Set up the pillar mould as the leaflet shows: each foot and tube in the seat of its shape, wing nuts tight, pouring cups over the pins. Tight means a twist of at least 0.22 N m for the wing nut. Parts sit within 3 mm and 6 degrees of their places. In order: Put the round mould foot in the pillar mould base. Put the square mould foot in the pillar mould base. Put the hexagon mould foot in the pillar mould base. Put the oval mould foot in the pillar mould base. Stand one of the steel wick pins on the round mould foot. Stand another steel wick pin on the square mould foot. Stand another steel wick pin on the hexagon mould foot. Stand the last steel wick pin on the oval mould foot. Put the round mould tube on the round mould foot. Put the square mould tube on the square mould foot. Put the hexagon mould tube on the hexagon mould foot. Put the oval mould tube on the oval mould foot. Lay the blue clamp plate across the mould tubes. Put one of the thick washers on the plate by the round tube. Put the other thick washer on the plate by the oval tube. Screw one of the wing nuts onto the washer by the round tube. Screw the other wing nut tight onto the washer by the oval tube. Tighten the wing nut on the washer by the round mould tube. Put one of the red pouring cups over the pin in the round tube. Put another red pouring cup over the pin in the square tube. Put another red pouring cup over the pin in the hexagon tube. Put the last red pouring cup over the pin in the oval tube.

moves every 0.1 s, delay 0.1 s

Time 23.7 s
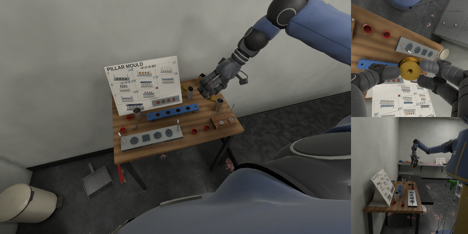C554 R534620367451586487430453446030t500473659i515525660m485524660e668568330 E478553

R493500497500499499500e495506506
R491500498500498499500e495506507
R490500498
R489501498501498499500
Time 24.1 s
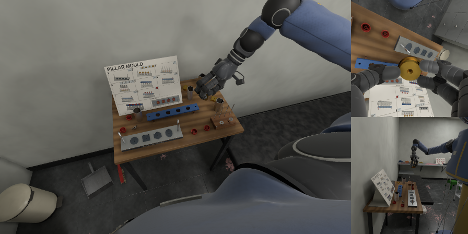C554 R531621367453587486431453445030t500473659i515525660m485524660e665572334 E478553

R488501498501498499500e491508510
R488501498500498499500e491506510
R488501497500498499500e492504509
R489500497e493501508
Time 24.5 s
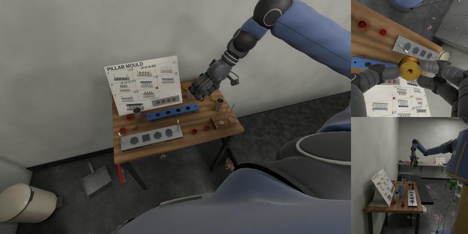C554 R527622367454588485432454443030t500473659i515525660m485524660e659576340 E478553

R491500498501499499500e496497506
R491500498501498499500e495495507
R490499497e496494506
R489500497500498499500e496494507
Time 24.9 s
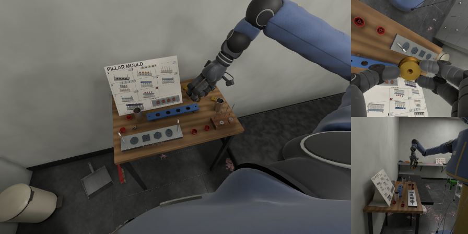C554 R523623366456588485433456441030t500473659i515525660m485524660e656576344 E478553

R489500497e494496508
R488500498501498499500e492498509
R487500497501498499500e491496510
R485500496501497499500e491495511
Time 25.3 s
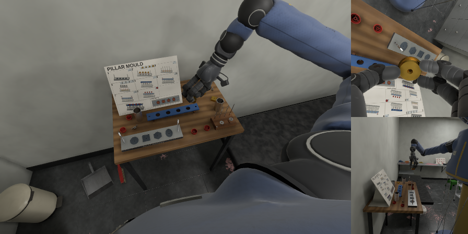C554 R518624366457589484434457439030t500473659i515525660m485524660e652575350 E478553

R484500496501497499500e488495513
R483500496500497498500e488495514
R482500496500497498500e486494515
R480501495501496499500e483493516
